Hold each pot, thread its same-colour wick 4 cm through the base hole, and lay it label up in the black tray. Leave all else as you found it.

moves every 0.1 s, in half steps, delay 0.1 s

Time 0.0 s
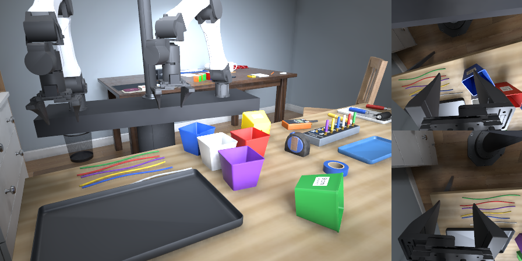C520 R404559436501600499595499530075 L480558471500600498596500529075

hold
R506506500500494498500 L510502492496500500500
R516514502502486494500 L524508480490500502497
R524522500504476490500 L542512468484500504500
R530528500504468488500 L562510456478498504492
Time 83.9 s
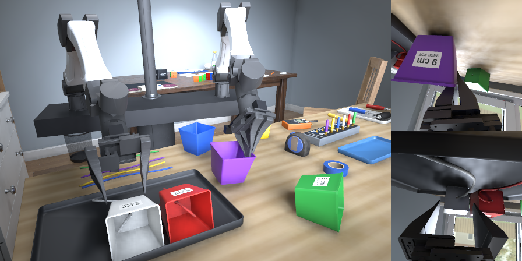C520 R465577369533554422592500540075 L532574401502569428588533534001

R508488568510450526500 L438426496510494548500
R504492568512446526491 L436438504514492546500
R498492568512444524500 L440456510520490544500
R494488566512442520491 L440472518524490544500
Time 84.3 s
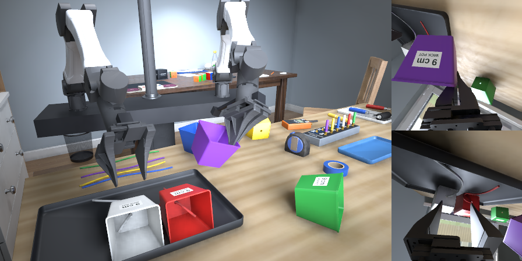C520 R466576380545563437576510564063 L521567402485574434575552542001

R494484568512440516500 L438474516526490544500
R492482566512440512492 L438478518528490542500
R492480562508440510500 L438486522532490540500
R492478558504440510491 L440496526534492540500
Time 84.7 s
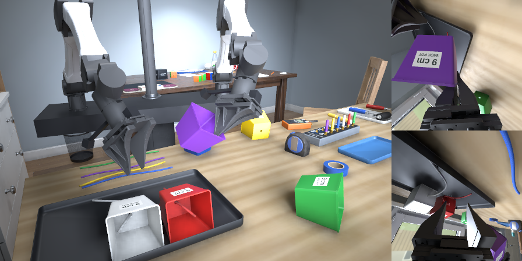C520 R465575392556574463544511589046 L511561405469577445555562556001

R494484562502440512500 L442500524536492540500
R494492564502440512492 L448498522536492540500
R494496560500440512500 L452496516532494536500
R494498564500438510495 L458498514528496532500
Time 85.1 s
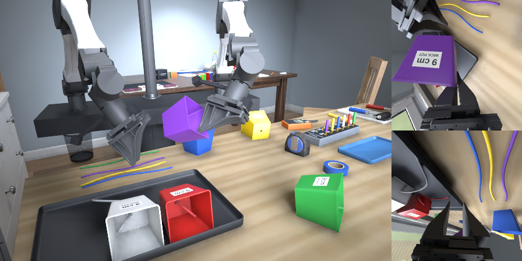C520 R462577406558581491504508600029 L502560410451577459534560573001

R492514574506438508500 L466500510522498524500
R488530582512440506500 L474500508516498516500
R490538582516444502500 L480502506510500510500
R490540578518452500500
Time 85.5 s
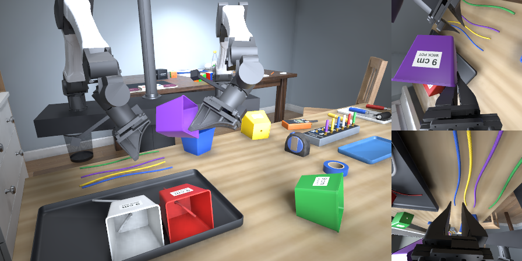C520 R460580420550585517463504593024 L496559412441574468523553581001

R492536564518466498500
R494528550514478498500
R496518534510488500500
hold
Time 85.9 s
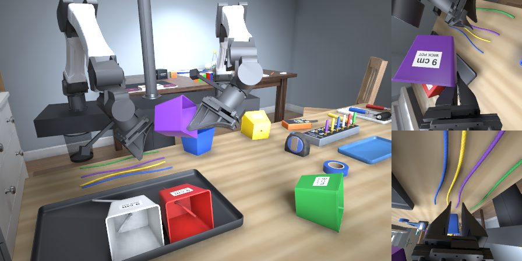C520 R459585430545582535441498581024 L495559412440573469523553582001

hold
hold
hold
R502520516
R506530518504500500500
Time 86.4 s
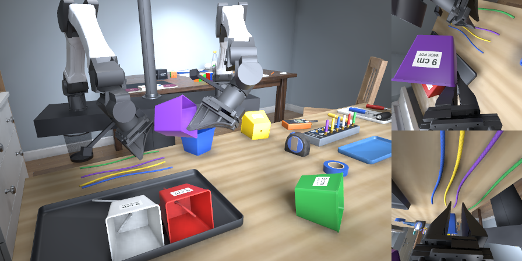C520 R459585431545582536440498580024 L495559412440573469523553582001

R504536516
R502538514
R500536510
R500530510
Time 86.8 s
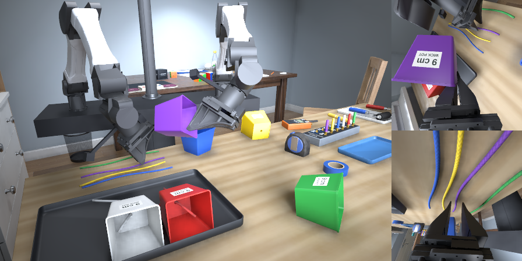C520 R460590432545582536440498580024 L495559412440573469523553582001

R500522510
R500522510506500500476
hold
hold
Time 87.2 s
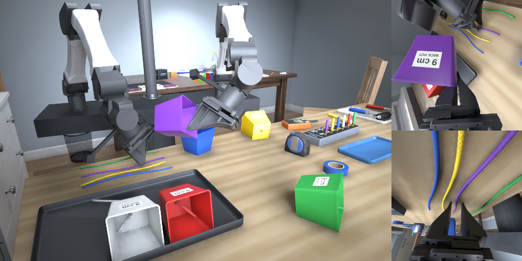C520 R460591432546581536440498580011 L495559412440573469523553582001

R498522512504500502500
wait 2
R484494520508504502500 L486508508510500510500
R472466530514512502500 L478512514518502516500
R464438538520522498500 L470516522526502524500
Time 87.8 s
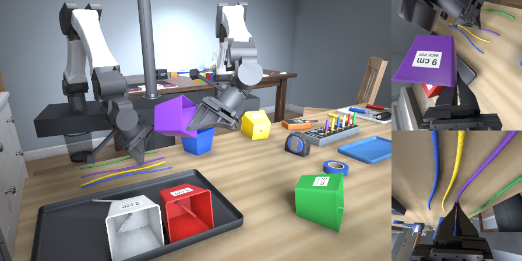C520 R459590432546581536441497581002 L495559412439573470522552582001

R464416524520532492500 L468516524532502530500
R472412498514538482500 L474516524534500532500
R482418482510540478500 L480514520536498532500
R488426478510540476500 L482512520536496532500
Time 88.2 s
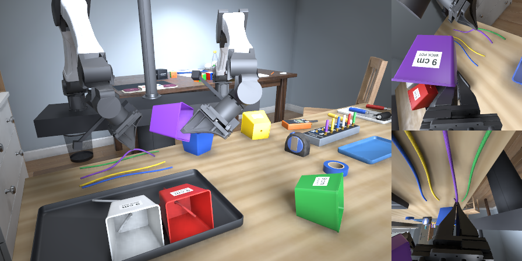C520 R452578437556574537457489589002 L491562416427566483514540591001

R498426474512540476500 L486512516536496532500
R510416462512540474500 L490510514538496534500
R524404448512538472500 L494510512538494534500
R524394450514534474500 L488502512534494528500
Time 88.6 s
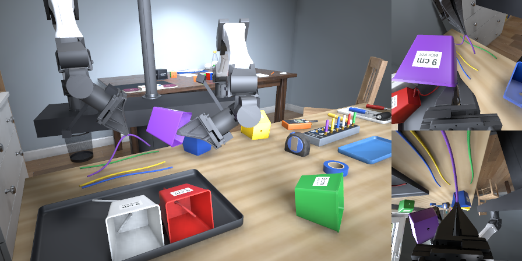C520 R452564431575561524480485597001 L487564420414552495506520598001

R518386454516534476500 L480496510530496524500
R504386466514530478500 L480492508524498520500
R494392478514526478500 L478494508520500516500
R488416492512520484500 L480496506514502510500
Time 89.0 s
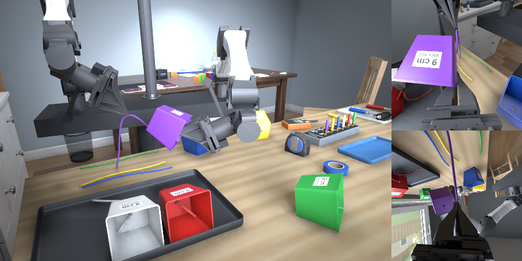C520 R454547424587548514500473596001 L485563422408538501502503600001

R486442502510514488500
R490466504506508492500
hold
hold
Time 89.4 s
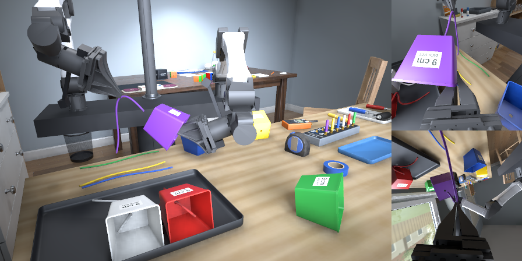C520 R452536424591540508507465593001 L483562422406535503502498600001

hold
hold
hold
hold
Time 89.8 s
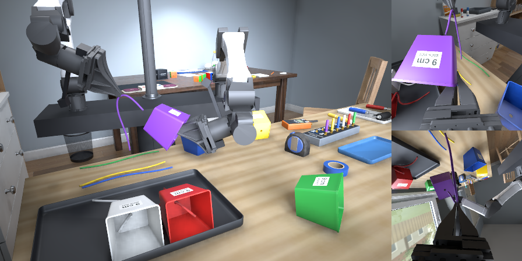C520 R452536424591540508507465593001 L483562422406535503502498600001

hold
hold
hold
hold
